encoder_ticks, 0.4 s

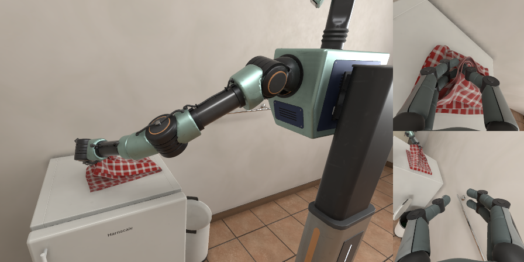R joints -2 53 127 100 -38 6, 501 -171 1217, 56 81 -17, 66 -31 69, 30, tips 0 -24 145, 12 23 147, -12 23 146. L joints 11 57 42 120 -47 47, 540 694 967, 84 -12 -53, 22 -81 54, 0, tips 0 10 147, 12 -7 148, -12 -5 147. Torso joints 809. Camera -395 687 1419, 83 -43 -35, -44 -90 4
2030,2653,3494,3183,1614,2120,30,0,-24,145,12,23,147,-12,23,146,2171,2698,2521,3413,1513,2586,0,0,10,147,12,-7,148,-12,-5,147,809

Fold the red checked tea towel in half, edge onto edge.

2030,2653,3494,3183,1614,2120,30,0,-24,146,12,24,146,-12,23,146,2109,2712,2569,3405,1603,2524,0,0,-26,122,12,22,130,-12,21,131,809
